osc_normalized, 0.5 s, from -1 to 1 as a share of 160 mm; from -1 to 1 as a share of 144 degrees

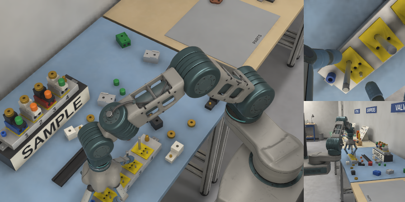R 423 352 52, 0 0 -100, -100 -1 0, 59, tips 0 -39 157, 123 0 139, 0 39 157, -124 0 139. Base. Camera -19 742 1149, 37 -52 -77, -82 -57 0

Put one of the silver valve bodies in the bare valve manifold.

[0.097, -0.127, 0.545, 0.001, -0.001, -0.074, 0.47, 0.000, 0.066, 0.000, 0.000, 0.000, 0.000, 0.000, -0.070, 0.000, 0.000, 0.000, 0.000, 0.000, 0.000, 0.000]
